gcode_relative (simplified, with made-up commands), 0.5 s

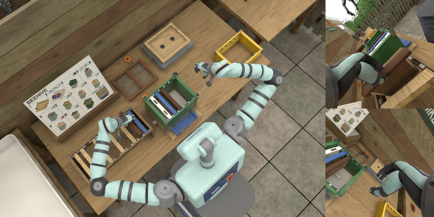R 427 -300 384, 0 0 -100, 100 0 0, 34, tips 13 16 104, 18 62 105, 3 63 105. L 521 123 208, 0 -9 -100, 0 100 -9, 17, tips 13 -25 104, 17 -55 105, 4 -55 105. Base. Camera 48 284 1740, 26 -22 -94, -66 -75 -1

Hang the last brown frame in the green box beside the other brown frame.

T1 G91 G1 X0.0 Y0.0 Z0.0 A0.0 B0.0 C0.0 S34.6
T2 G91 G1 X-1.9 Y-17.4 Z111.5 A0.0 B0.0 C0.0 S2.5
